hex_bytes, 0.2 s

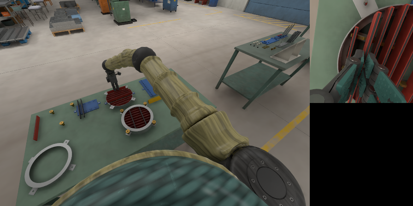R -358 709 791, 1 100 -1, 49 -2 -87, 5. Base. Camera 775, 0 76 65, 100 0 0

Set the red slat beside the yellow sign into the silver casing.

8017EE837800800800FFE800800800
